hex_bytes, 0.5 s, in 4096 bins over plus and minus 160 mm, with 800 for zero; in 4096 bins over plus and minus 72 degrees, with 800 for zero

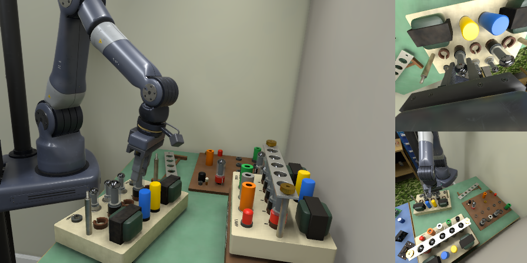R -128 333 697, -21 98 6, -30 -1 -95, 27. Base. Camera 1255, 2 29 96, 100 -7 0

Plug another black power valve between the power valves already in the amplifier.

8008018008057FE7FE9FF800800800
